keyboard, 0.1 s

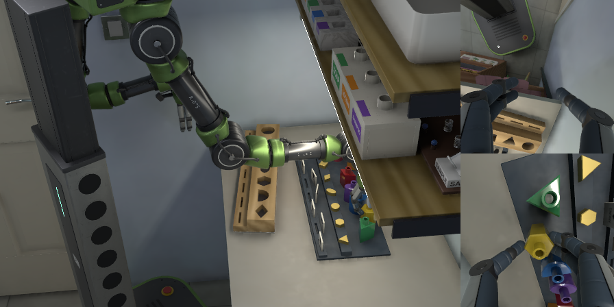R 347 1243 1410, 0 100 0, -100 0 9, 37, tips 0 -27 145, 12 26 147, -12 27 147. L -219 1169 1812, 0 100 0, -19 -1 98, 60, tips 0 39 145, 12 -38 146, -12 -38 146. Base. Camera 2108, -3 59 81, 100 5 0

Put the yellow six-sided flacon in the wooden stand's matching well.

R> x15 middle 0 -1 0
